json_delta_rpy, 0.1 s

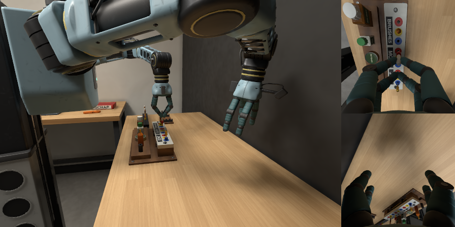R 507 -279 151, -6 12 -99, -91 -41 0, 110, tips 19 -63 131, 19 63 131, -19 63 131, -19 -63 131. L 377 25 131, 0 0 -100, 96 -27 0, 3, tips 19 11 131, 19 -9 131, -19 -6 130, -19 5 130. Base. Camera 105 -625 309, 42 87 -25, 90 -43 -1

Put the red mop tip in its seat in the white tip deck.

{"left": {"grip": 0.00}}
